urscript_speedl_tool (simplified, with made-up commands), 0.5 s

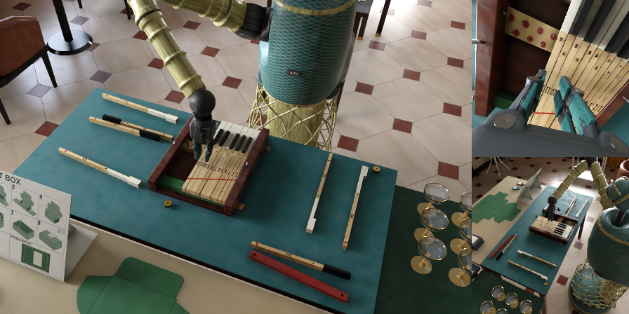R -95 1153 1096, -2 100 -5, 96 0 -27, 26. Base. Camera 2050, 2 73 68, 100 -2 0

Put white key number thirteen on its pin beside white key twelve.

speedl(in_tool([0.017, 0.212, -0.037, 0.00, 0.03, -1.47]), a=5)
rq_move(195)
set_base([0.000, 0.000, 0.000])
